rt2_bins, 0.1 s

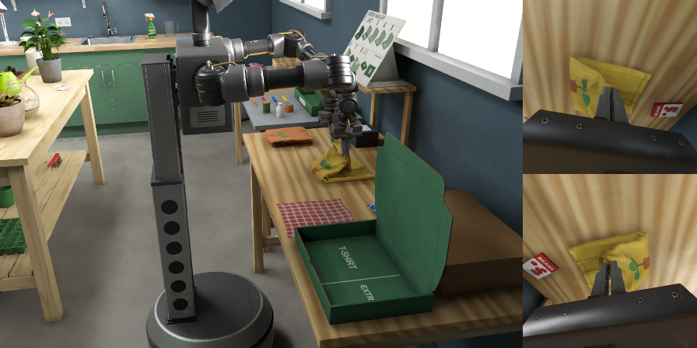R 570 -63 948, 4 14 -99, -100 0 -4, 6. L 569 89 946, 4 -14 -99, 100 0 4, 4. Base. Camera -3 -1778 1658, 13 90 -41, 99 -15 -2

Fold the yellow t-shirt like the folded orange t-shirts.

0 134 128 123 128 127 128 239 134 128 122 128 126 128 254 128 128 128
